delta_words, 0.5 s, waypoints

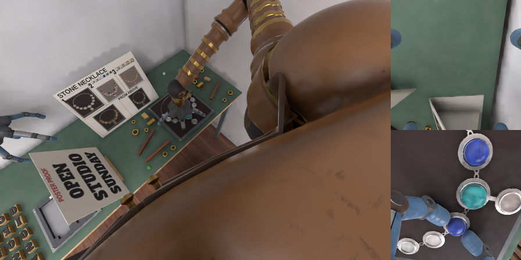R -78 783 407, 0 100 0, 21 0 -98, 29, tips 0 -24 162, 135 0 167, 0 25 163, -134 0 167. L -758 643 238, 15 98 14, -99 13 10, 190, tips 0 105 179, 105 0 179, 0 -105 179, -105 0 179. Base. Camera 810, 0 92 40, 100 0 0

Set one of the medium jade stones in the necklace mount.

R left 9 up 42 near 16 ccw 4 tipleft 1 close 20t500508495i501500500m500485491r500500500 L right 0 tipaway 0 close 1t500500500i500500501m500500501r500500501 B500500500
